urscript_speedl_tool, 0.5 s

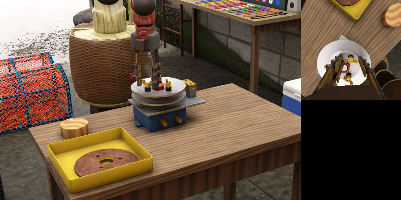R -34 558 1568, 0 100 0, -91 0 42, 50. Base. Camera 727, -2 37 93, 100 4 0

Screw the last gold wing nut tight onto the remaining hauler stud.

speedl(in_tool([0.000, 0.000, 0.000, 0.00, 0.00, -1.00]), a=5)
rq_move(236)
set_base([0.000, 0.000, 0.000])
